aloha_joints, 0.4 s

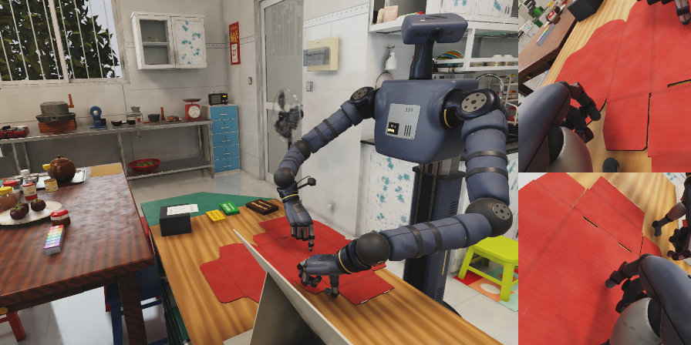R joints 49 26 -66 82 78 -61 -45, 509 -27 765, 0 -2 -100, 5 100 -2, 53, tips 15 0 125, 15 93 125, 6 44 74, -10 40 66, -22 39 60. L joints 36 31 -36 67 83 -56 -60, 611 184 752, 10 -18 -98, -47 86 -20, 30, tips 16 -16 107, 16 -78 108, 6 -44 74, -10 -40 66, -22 -39 60. Torso joints 679. Base. Camera 1054 769 1299, -42 -86 -29, -89 45 -3
[0.633, 0.535, -0.628, 1.163, 1.457, -0.979, -1.049, 0.31, 0.016, -0.016, 0.107, 0.016, -0.078, 0.108, 0.006, -0.044, 0.074, -0.010, -0.040, 0.066, -0.022, -0.039, 0.060, 0.849, 0.449, -1.146, 1.439, 1.356, -1.063, -0.777, 0.55, 0.015, 0.000, 0.125, 0.015, 0.093, 0.125, 0.006, 0.044, 0.074, -0.010, 0.040, 0.066, -0.022, 0.039, 0.060, 0.679, 0.000, 0.000, 0.000]

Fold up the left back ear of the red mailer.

[0.640, 0.527, -0.629, 1.144, 1.459, -0.981, -1.058, 0.30, 0.016, -0.016, 0.107, 0.016, -0.077, 0.108, 0.006, -0.044, 0.074, -0.011, -0.040, 0.066, -0.021, -0.039, 0.060, 0.809, 0.449, -1.148, 1.392, 1.360, -1.026, -0.841, 0.55, 0.015, 0.000, 0.125, 0.015, 0.093, 0.125, 0.006, 0.044, 0.075, -0.010, 0.040, 0.066, -0.021, 0.039, 0.060, 0.679, 0.000, 0.000, 0.000]
